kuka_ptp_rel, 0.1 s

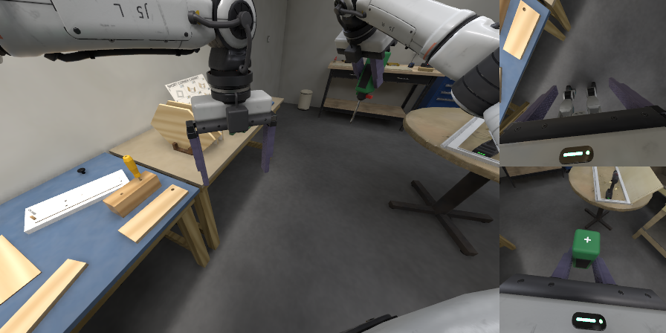R joints 115 41 -95 54 -129 107 -102, 582 -559 441, 13 -69 -71, -99 -17 -1, 42. L joints 123 -6 -104 69 -53 88 -111, 431 -85 316, 0 0 -100, 0 -100 0, 128. Torso joints 387. Base. Camera 150 -28 566, 74 -23 -64, -30 -95 0

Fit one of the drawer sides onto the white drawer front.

R: PTP_REL {A1 0.05, A2 -0.25, A3 -0.13, A4 -0.30, A5 -0.13, A6 0.02, A7 -0.16}
R: GRIP(31.7)
L: PTP_REL {A1 0.02, A2 0.14, A3 -0.01, A4 0.30, A5 -0.04, A6 -0.12, A7 0.12}
SET_base({forward 30.1, left 0.5, turn_left 3.34})
